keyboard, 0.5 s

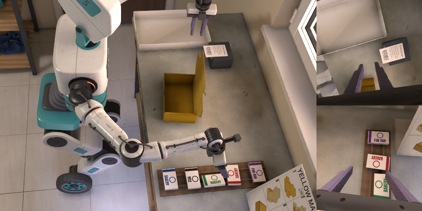R 390 1531 741, 36 93 6, 5 4 -100, 104. L 290 1411 1367, 0 100 -1, 100 0 -1, 35. Base. Camera 1613, 6 83 55, 100 -7 0

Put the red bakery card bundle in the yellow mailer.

R> d39 s26 k2 l2
